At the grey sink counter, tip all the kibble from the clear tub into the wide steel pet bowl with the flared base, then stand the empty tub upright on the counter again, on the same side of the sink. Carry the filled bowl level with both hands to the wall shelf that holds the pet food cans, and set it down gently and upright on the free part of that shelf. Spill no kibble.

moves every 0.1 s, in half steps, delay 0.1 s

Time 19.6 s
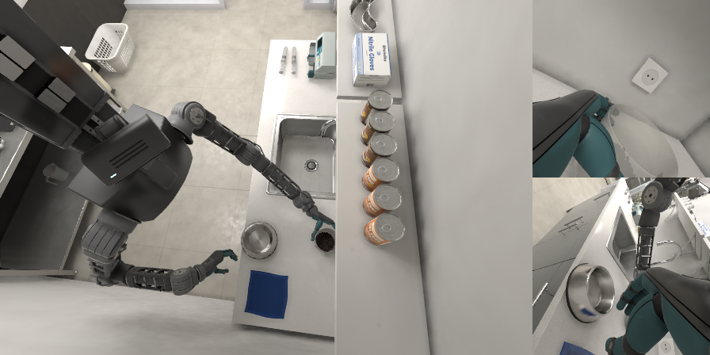C568 R443774259556581480540495592042t515518624i521575625m504575625r488576622e322753254 L554803287504534406400500496096t515522617i521389621m504401625r488401621e463753383

Lm500506500r500506500
Lt500498501i500502501m500501500r500498500
Lt500493503i500505502m500501500
Lt500488504i500507502m500503500r500495500
Lt500488504i500507502m500505500
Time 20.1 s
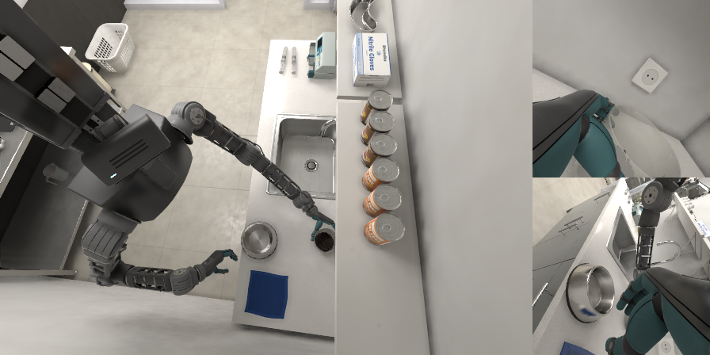C568 R443774259555581480540495592042t515518624i521575625m504575625r488576622e322753254 L554803287504534406400500496096t515521618i521390622m504404625r488403621e463753382

L500498500t500492502i500506502m500509500r500501500
L498494500t499494501m500512500r500501500
L496488501t499491503i500506503m501517500r500505500
L493478503500502498500t499490503
L488468502501502496500i500505502
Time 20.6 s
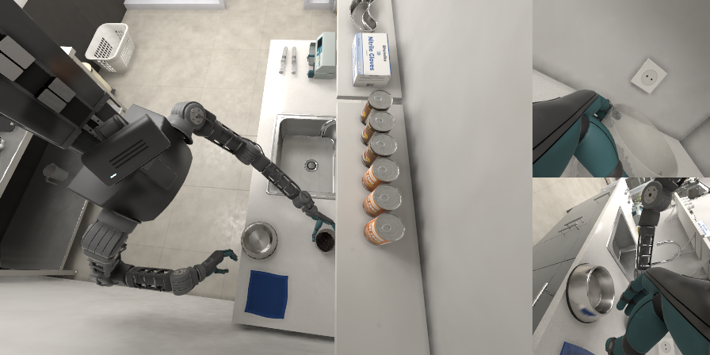C568 R443774259555581480540495592042t515518624i521575625m504575625r488576622e322753254 L553802287504534406400500496096t516516620i521398624m503402625r488403621e463753384

L479462505503502494500
L467458507505504491500t498488503m501513500
L454460512508508487500
L441464514511510481500t497490502
L431470516513510478500
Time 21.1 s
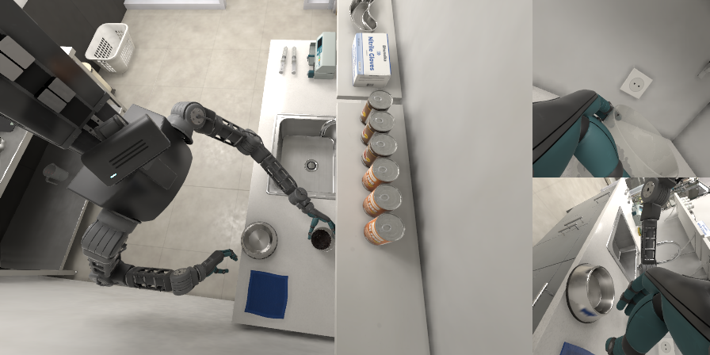C568 R443774259556581480540495592042t515518624i521575625m504575625r488576622e322753254 L547793289503537407400507499096t516516621i521398625m504402626r488405621e463752398

L423476517516512474500
L419478519516514472500
L416480520516514470500t496491501r500503501
L414480520516514470500e470496556
L415480518516514470500e476490555
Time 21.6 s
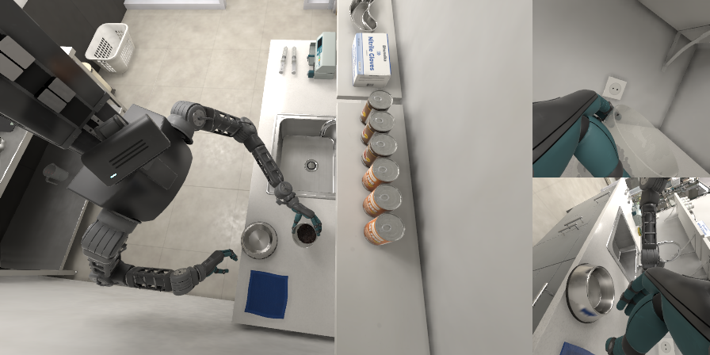C568 R443774259556581480540495592042t515518624i521575625m504575625r488576622e322753254 L529787293504548412404527510096t516515622i521398625m504402626r488404621e456753415

L419480519516512470500m501515499r500502500e478486551
L423482517516512472500
L433486515513512478500
L446488512511510481500
L462492509506506487500
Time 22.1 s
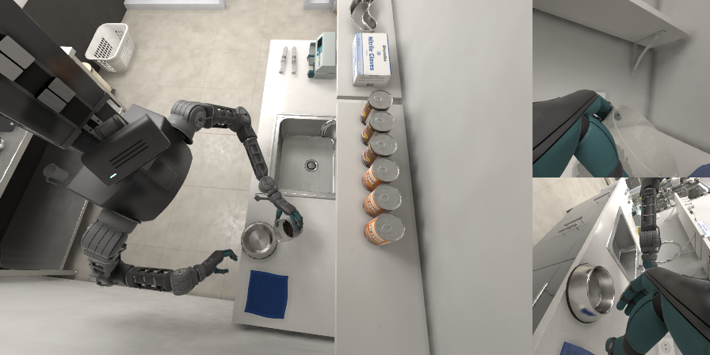C568 R442774259555581480540495592042t515518624i521575625m504575625r488576622e322752254 L507782299509560420417549527096t515516621i521398625m504402626r488404622e451749427

L475494506503504490500
L490498503503502496500
hold
hold
hold
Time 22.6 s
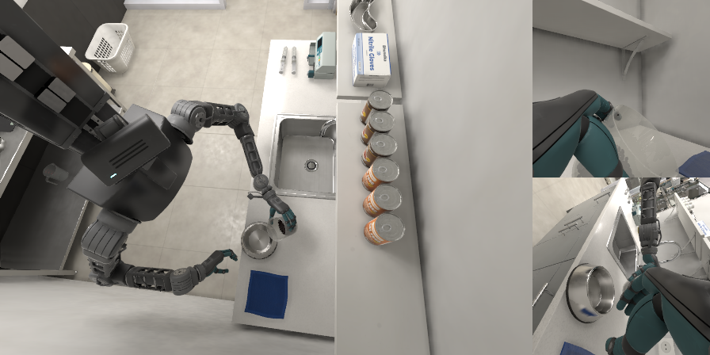C568 R443774259556581480540495592042t515518624i521575625m504575625r488576622e322752254 L501781301511562422422554532096t515516621i521398625m504402626r488404622e449748431

L500498500
L500498500
Lt498491502r500503501
L500500498500502500500
L503500494500506500500
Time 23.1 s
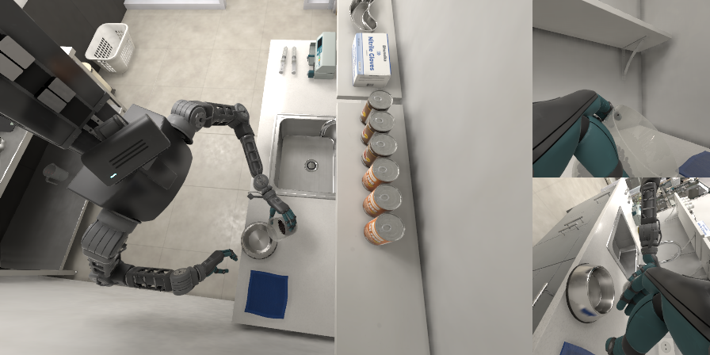C568 R443774259555581480540495592042t515518624i521575625m504575625r488576622e322752254 L501781301511562422422554532096t515516621i521398625m504403626r488405622e449748431

L506498489500512500500
L507498483500518500500r500501500
L508498475500526498500
L509498465500534498500
L509498463500536498500
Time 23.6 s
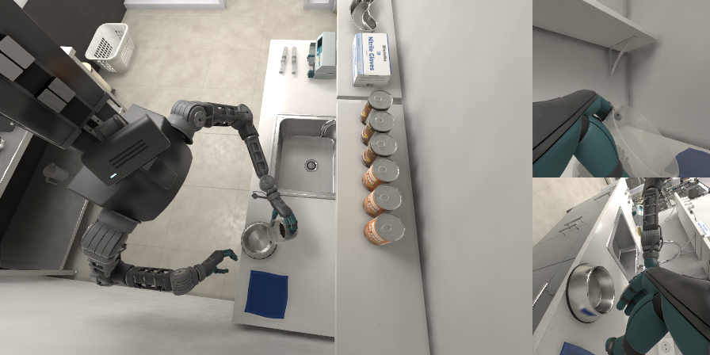C568 R442774259555581480540495592042t515518624i521575625m504575625r488576622e322752254 L502781296499562422429554544096t516516621i521398625m504403626r488404622e454747428

L509498467501532494500
L500500474500528488500
L491502478501522482500
L482502487500514474500e474526482
L477502495499506465500
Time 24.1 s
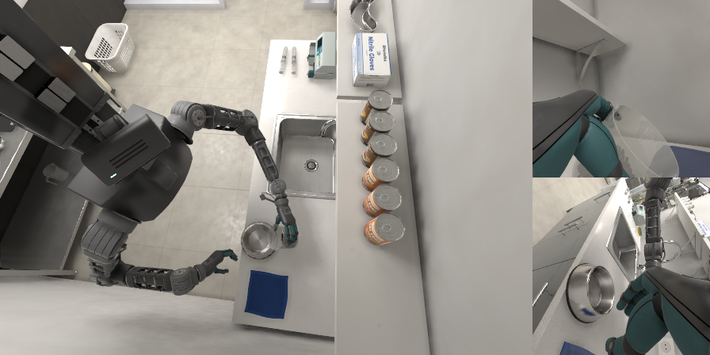C568 R443774259555581480540495592042t515518624i521575625m504575625r488576622e322752254 L501781288485564424448560561096t516516621i521398625m504403626r488404622e460748420

L472506500497502463500
L470504500498500461500
L470504500498500461500
L470504500498500461500
L472504500497500463500
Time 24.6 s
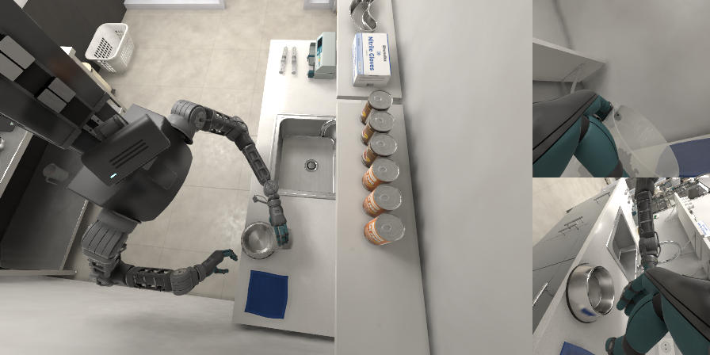C568 R443774259555581480540495592042t515518624i521575625m504575625r488576622e322752254 L494783288506564423472575560096t516516621i521398625m504403626r488404622e446756418

L474504500497500465500
L477502503499500467500
L480500501498500469500
L482500501498500471500
L482500499498500473500
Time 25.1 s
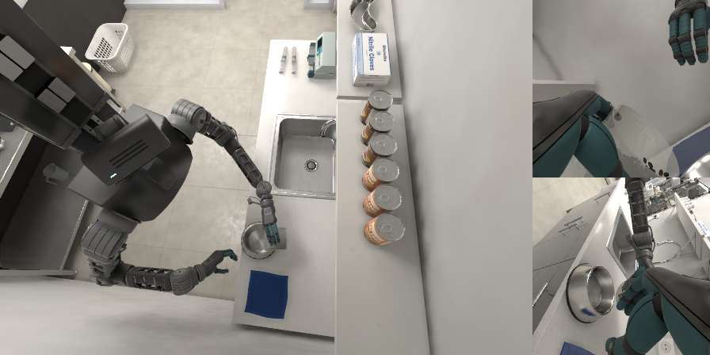C568 R443774259555581480540495592042t515518624i521575625m504575625r488576622e322752254 L489783288524558422495581559096t516516621i521398625m504403626r488404622e430762414

L482500499499500476500t499485503m500512499
L486498500499500478500
L486498500499500480500
L486500502499500480500
L486500502499500482500
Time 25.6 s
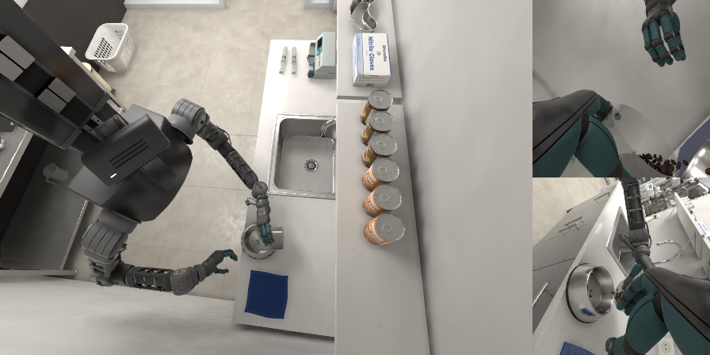C568 R443774259555581480540495592042t515518624i521575625m504575625r488576622e322752254 L485783288536551422512580558096t518514622i521397625m503401625r487404622e420764411

L488500500499500482500
L488498498498500484500e472504486
L488500500498500484500
L486500500499500482500
L488500502501500482500e486500498
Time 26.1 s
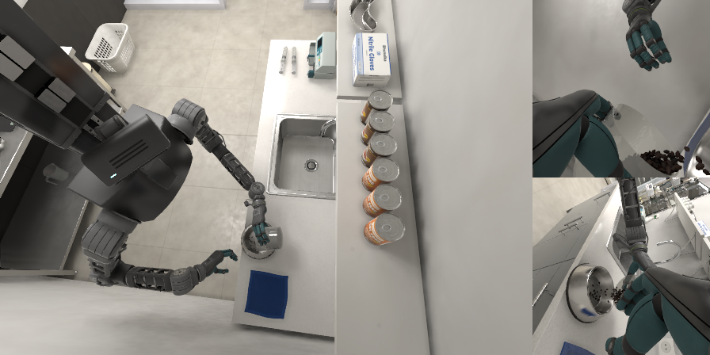C568 R442774259555581480540495592042t515518624i521575625m504575625r488576622e322753254 L482783289543544421525578557096t518514622i521396625m503401625r487403622e413765408

L488500500500500484500t497483505i500511503m501519500r500502500e492498503
L488500500498500484500e493498503
L486502500499500482500e492498503
L486502502499500482500e492498503
L486502502499500482500e493498505
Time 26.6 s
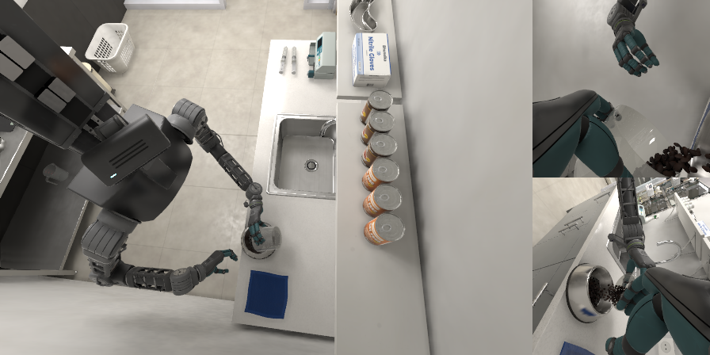C568 R443774259555581480540495592042t515518624i521575625m504575625r488576622e322753254 L479783289550536421537573557096t517519621i521399626m504403626r487405622e410765408

L486502500499500482500e493500503
L484502500499500480500e493500503
L484502502499500480500e497498506
L486502502499500482500e497498506
L488502500500500484500
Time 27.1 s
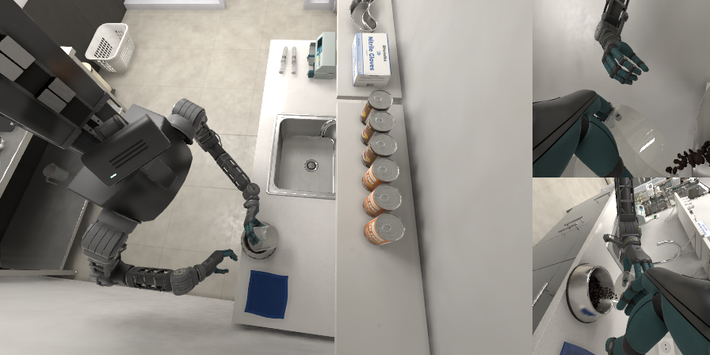C568 R443774259556581480540495592042t515518624i521575625m504575625r488576622e322753254 L475783289555526421549566556096t517519621i521399626m504403626r487405622e408764409

L490502499500500488500
L492502499499500490500e500498502
hold
L500500502
hold
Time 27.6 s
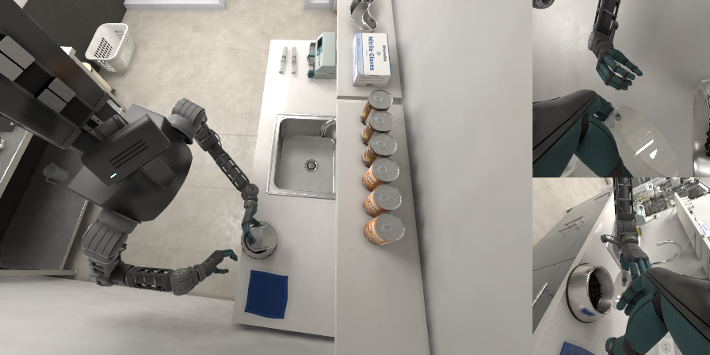C568 R443774259556581480540495592042t515518624i521575625m504575625r488576622e322752254 L473783289558521421555562556096t517519621i521399626m504403626r487405622e408764410

hold
L502498500
L506496501501502506500
L512494502502502516500
L524490501504504531500
L534488503506506541500
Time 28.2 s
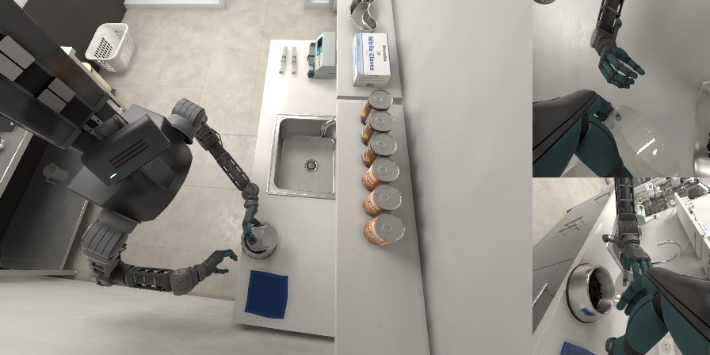C568 R443774259555581480540495592042t515518624i521575625m504575625r488576622e322752254 L474783289556524421552564556096t517519621i521399626m504403626r487405622e410764411

L550486503506508553500
L560486503505508561500
L570488502505504565500
L579490499504502567500
L589494499504502567500
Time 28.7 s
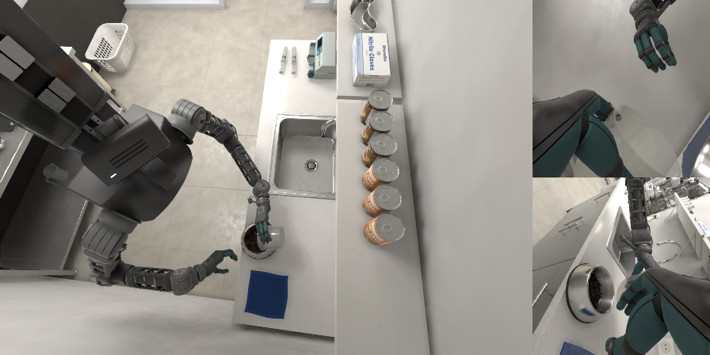C568 R443774259556581480540495592042t515518624i521575625m504575625r488576622e322752254 L487780290533550420520579557096t517519621i521399626m504403626r487405622e433760418

L597496498504502567500
L603496499504500567500
L605496499503498565500
L609498500503498563500
L609502500501496561500
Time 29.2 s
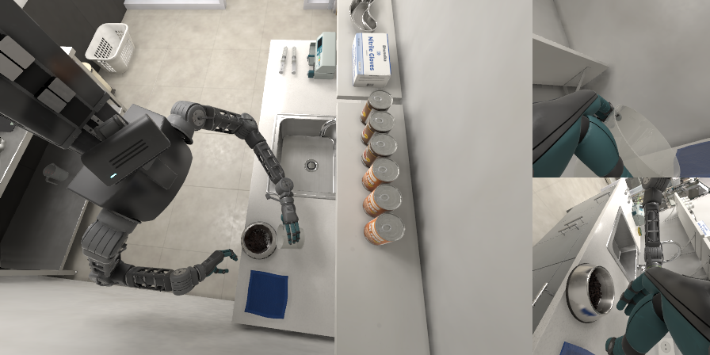C568 R443774259556581480540495592042t515518624i521575625m504575625r488576622e322752254 L510780289498562422472575560096t517519621i521399626m504403626r487405622e461749416

L605508501498490556500
L591516501494482554500
L575528501491472551500
L563536501487464549500t500478506r500502500
L552542501485458546500
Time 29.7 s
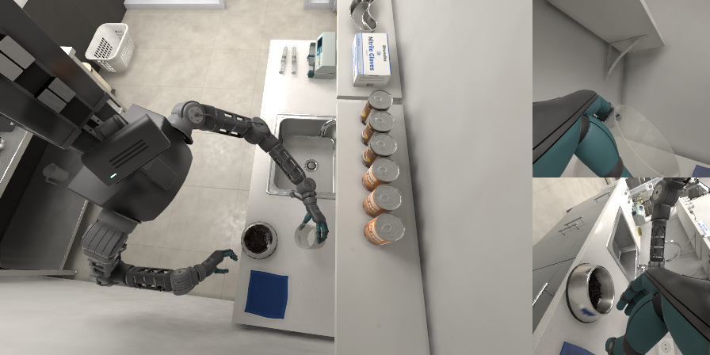C568 R443774259556581480540495592042t515518624i521575625m504575625r488576622e322752254 L535782289477552417432553552096t517519621i521399626m504403626r487405622e473743404

L548544501485454546500
L546544503485454546500
L544542502486456544500
L540540502488462539500
L532540501491468531500
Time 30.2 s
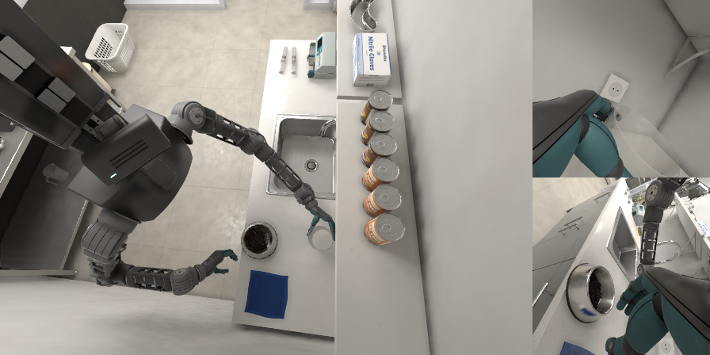C568 R443774259555581480540495592042t515518624i521575625m504575625r488576622e322752254 L548792289493533406403521514096t517518621i521399626m503403626r487405622e467750394

L522534499495478521500
L510532499496486512500
L506526499
L502522500500498502500
L502512500
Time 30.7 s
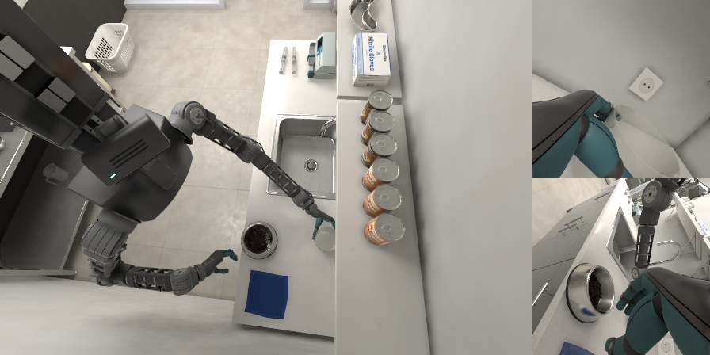C568 R443774259555581480540495592042t515518624i521575625m504575625r488576622e322752254 L554801289505528404400504496096t517518621i521399626m503403626r487405622e464753385

L500510500t499484505i500507502m500513500
Lt500495502i500502501m500504500r500501500
L500502500t500501500i500499500m500499500r500499500
Lt499502499i500498500m500496500r500496500
Lt499504497i500496498m500494500r500494500
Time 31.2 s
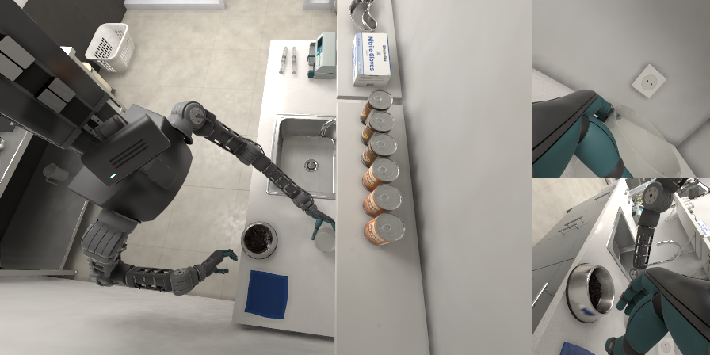C568 R443774259555581480540495592042t515518624i521575625m504575625r488576622e322752254 L554803289505528404400504496096t518521620i521397625m503403626r487406622e464752383

Lt499508493i500485491m501481493r500478493
Lt501508493r500480493
Lt499501499i500491494r500486495
Lt498497502i500497498m500496497r500495498
hold
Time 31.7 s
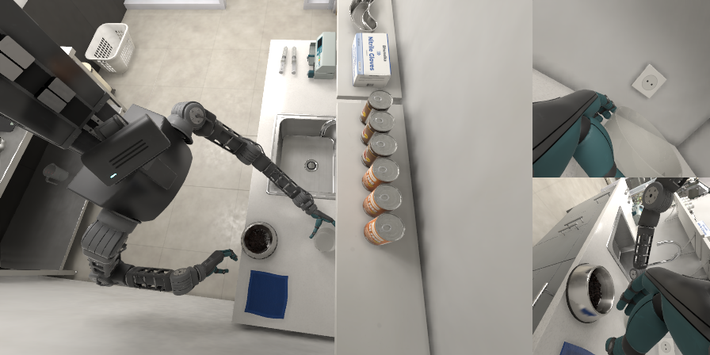C568 R443774259555581480540495592042t515518624i521575625m504575625r488576622e322752254 L554803289505528404400504496096t517529613i521384618m504385620r487384616e464752383

hold
Lt500499500
Lt500499500
Lt500503498i500494496m500494496r500494495
R502502502 L499496508t499506497
R504504503500502500500 L500492516t500505497
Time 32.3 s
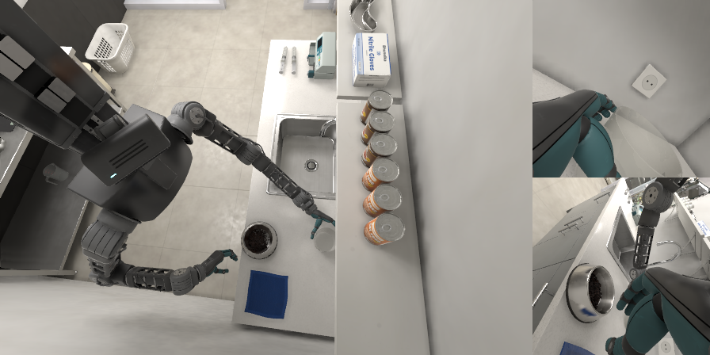C568 R443774259556581480540495592042t515518624i521575625m504575625r488576622e322752254 L554804289505528404400504496096t515525616i521382616m504381617r487380614e464752383

R505506507502504498500 L499486532
R507508509502504498500 L498478542
R508512511502504498500 L492470555502500498500
R510514512503506496500 L487466561505502497500t500496502i500508505m500506504r500506504
R512516514503508496500 L476464555512504490500t500488507i500514509m500512508r500512508
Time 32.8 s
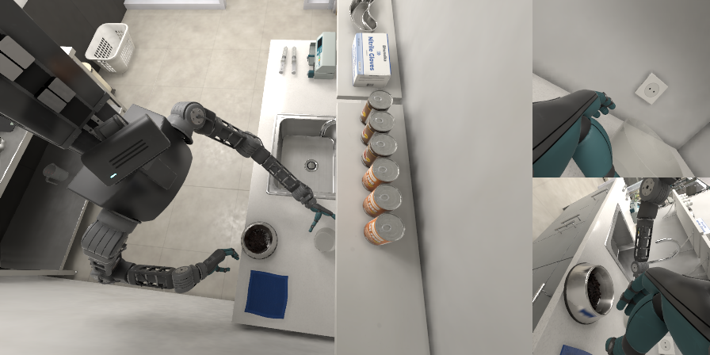C568 R444776261556580480542494590042t515518624i521575625m504575625r488576622e322753256 L553799298505528404400504496096t515530613i521377613m504377614r487376610e462753395

R512518514503508496500 L461466543519508482500i500513509m500512508r500512508
R512516512503508496500 L444466526526510473500i500512507m500512507r500511507
R510516514503508496500 L433468515533512468500i500514504m500512504r500511505
R512516514503508496500 L423470503540514463500t500498501i500514502m500512502r500511503
R512518514503506496500 L416472496542514460500t500494503i500510501m500510501r500510501e484484556
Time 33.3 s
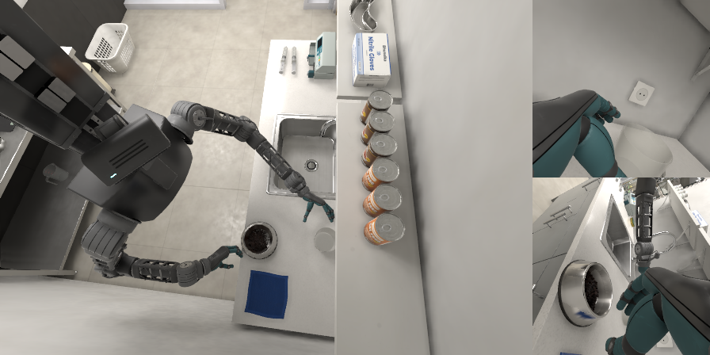C568 R447780264557579478548490587042t515518624i521575625m504575625r488576622e323755262 L542791308506545411403522505096t515517620i521396625m504394625r487392621e457752416

R512516514503506496500 L412472491542516458500t500489504i500512500m500513500r500512500e493478551
R512516514502508498500 L411474489544516458500t500489503i500513500m500512500r500512500e501472547
R512516514502508498500 L412474491544516458500t500490502i500512500m500512500r500512500e510468540
R514516514503508496500 L412478491544518458500t500487500i500512500m500512500r500512500
R512518514505508497500 L414484492542520458500t500488500i500505500m500512500r500512500
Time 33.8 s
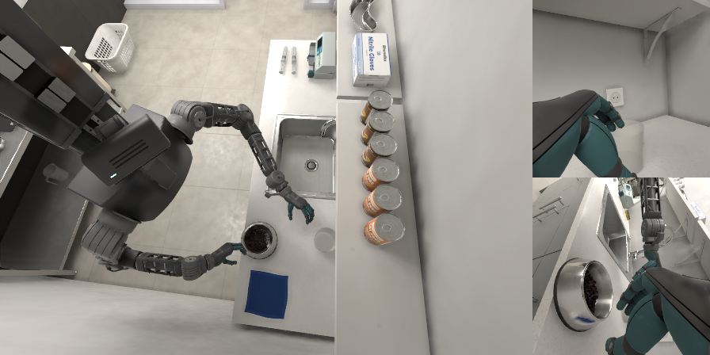C568 R451785268557578476553487583042t515518624i521575625m504575625r488576622e324757269 L521784308519572434419549531075t515505624i521417625m504413625r487411622e455746429

R512518514505508497500 L418490492542524460500t500490500i500505500m500505500r500506500
R512516514503508496500 L422498495540528461500t500489500m500504500r500505500
R512516514503508496500 L428504498538530461500t500489500m500502500r500503500
R512516514503508496500 L430514498538534463500t500501500m500501500
R512516514503506496500e504502515 L432518496537536465500t500498500i500503500m500503500
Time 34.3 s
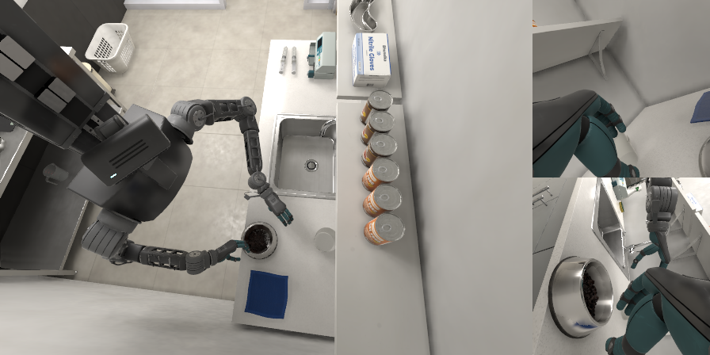C568 R454789271558577474559482579042t515518624i521575625m504575625r488576622e325758275 L500783307537582457450557566048t515487625i521424625m504424625r487423622e459739434

R514516514503506496500e505502505 L436522499537536467500t500496500i500501500m500501500
R514516512503508496500e504502503 L435526501537534467500i500502500
R512516512503508496500e503502505 L435530501535532469500i500499500m500499500
R510514514502508498500e504502503 L436534499531528470500
R508512511502506498500 L444534498524522475500
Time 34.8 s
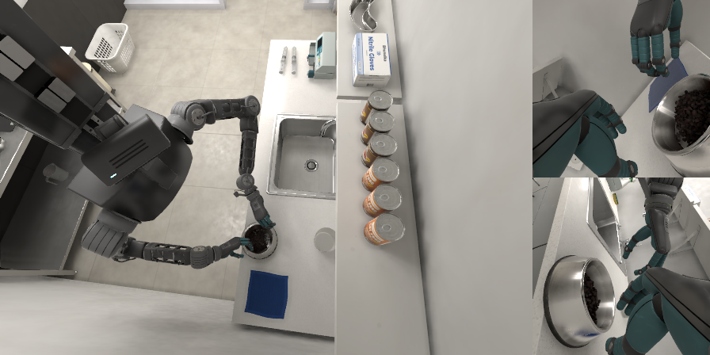C568 R457793274559576472563479574042t515518624i521575625m504575625r488576622e326759278 L484789308551581471490539591042t515483625i521426625m504425625r487424622e464736432

R507512507502504498500 L456530498519514481500i500499500
R505508507502502498500e502502498 L470524500514508486500
R505504505500502498500 L480518499507506491500
L490510501
hold
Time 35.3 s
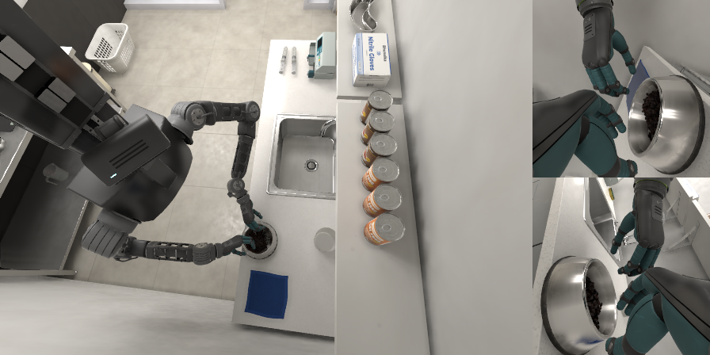C568 R459796276559575471566476572042t515518624i521575625m504575625r488576622e327759278 L473796307561575476507525597042t515482625i521425625m504425625r487424622e463740429

hold
hold
R498510500 L500508500502500500500
R498520500t500503500i500497500m500497500r500497500 L498518502t500499500r500503500
R496532497502500500500t500508499m500498500 L494530501t500492499i500504500m500502500e497508493
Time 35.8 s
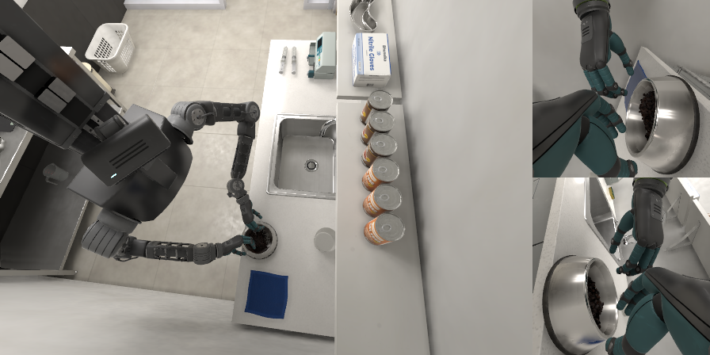C568 R459797277559575471566476572042t515518624i521575625m504575625r488576622e327759278 L473797308561575477508524597042t515482625i521425625m504425625r487424622e463740429

R496540497t500502500m500497500 L492540501t500497500i500503500m500503500r500503500
R498544498t500509499i500496500 L496544499502500502500t500490498i500506499m500504499
R498542500t500498500i500501500m500501500 L498542502t500501500i500501500m500502500
R500538502i500501500m500500501 L500538500i500499500
R500534500t500495501 L500534500
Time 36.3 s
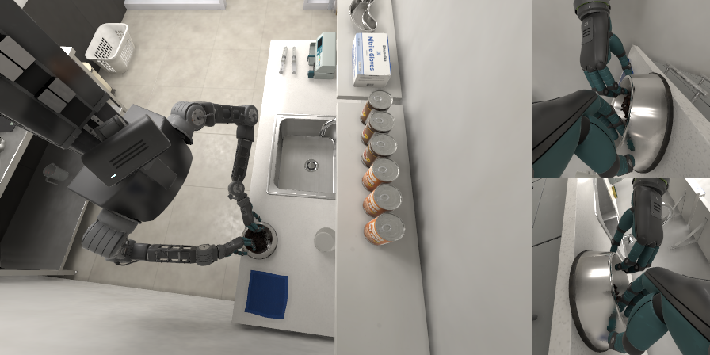C568 R459807276559576471566476571033t515525624i521572625m504573625r488573622e327760274 L472807308561576477508523597031t515475624i521429625m504428625r487427622e461743427

R500526500m500499500 L500526500i500499500
R500518500 L500516500
L500508500
R500502500
Ri500499501
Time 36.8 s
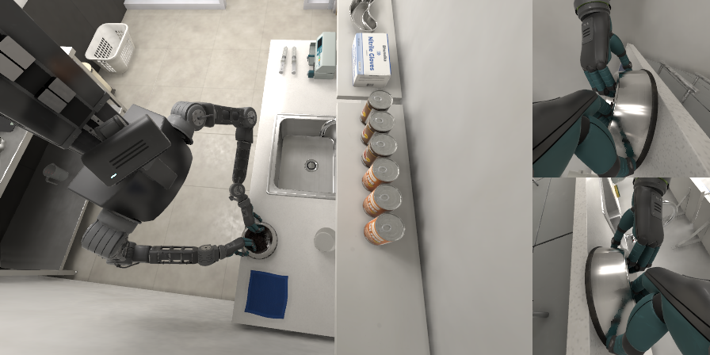C568 R459812276559576471566476571037t515521625i521573625m504572625r488573622e328760271 L472812308561576477508523597035t515478624i521428625m504428625r487427622e459745426

Rt500506500i500496500m500495500r500495500 Lt500495500i500505500m500505500r500505500
hold
Rt500501500i500494500m500495500r500495500 Lm500505500r500505500
Rm500495500r500499500 Lt500501500i500505500m500501500r500501500
Ri500496500m500495500 Lt500493498i500504499m500502499r500502499
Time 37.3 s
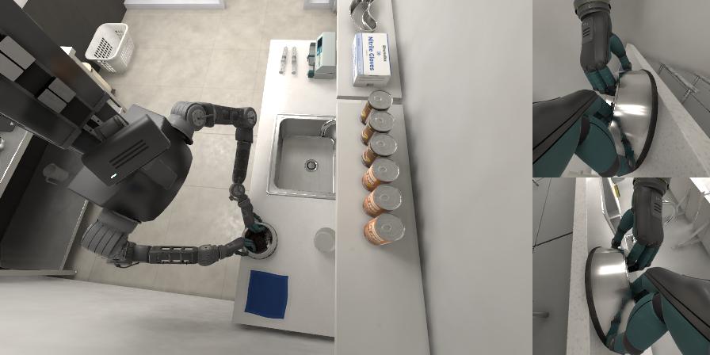C568 R459812276559576471566476571031t515522625i521568625m504567625r488569622e328760271 L472812308561576477508523597029t515476625i521432625m504432626r487431622e459745426

Ri500494500m500495500 Lt501480495i500510497m500506498r500503499
Ri500494500m500500499 Lt503469490i499516495m500509497r500505499
Rt501509499i500496499m500497499r500498499 Lt503468488i499518494m500510496
Rt502522495i500489496m500493498r500497499 Lt503468488
Rt503533489i499483493m500490496r500496499
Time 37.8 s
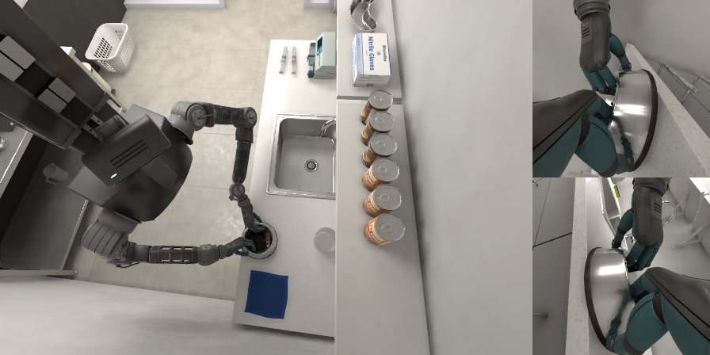C568 R459812276559576471566476571028t515522625i521566626m504565625r488568621e328760272 L472812308561576477508523597024t515473624i520433625m504433625r487432622e459745426

Rt503532489i499482494m500490496 Lt504469488m501510497
R500496498t504534487i499481493m501489496r500496499 L500496500
R500492498 L500492500
R500482498t504534487i499480493m501488495 L500482500
R500476500t504534487m500487495 L500476500
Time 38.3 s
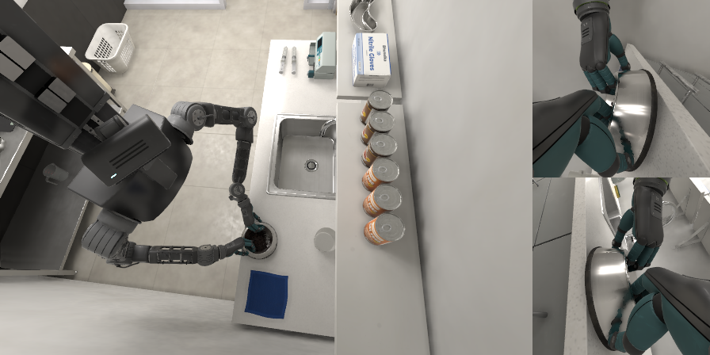C568 R459811276559576471566476572025t515525624i521565626m505565626r487568621e328760272 L472811308561576477508523597024t515472624i520433625m505433626r487431622e459745426

R500474500e497498522 L502472500
R500474500e497498522 L502474500
R502480500e498498514 L500480500
R502486498e499500506 L500488500
Re500500502 L500494500
